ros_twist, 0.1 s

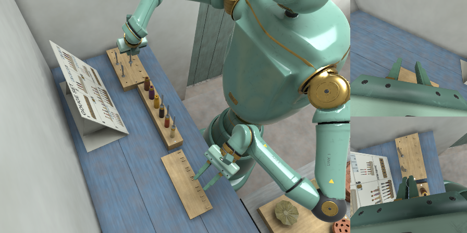R 447 -374 997, 0 -44 -90, -100 0 -1, 5. L 438 246 964, 78 19 -60, 25 -97 1, 36. Base. Camera 688 425 1814, -28 -45 -85, -89 45 6

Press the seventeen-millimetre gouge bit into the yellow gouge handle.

right_twist: {linear: {x: -0.027, y: 0.228, z: -0.002}, angular: {x: 0.00, y: 0.00, z: 0.00}}
right_gripper: {position: 0.000}
left_twist: {linear: {x: 0.000, y: 0.000, z: 0.000}, angular: {x: 0.00, y: 0.00, z: 0.00}}
left_gripper: {position: 0.036}
cmd_vel: {linear: {x: 0.000, y: 0.000}, angular: {z: 0.00}}
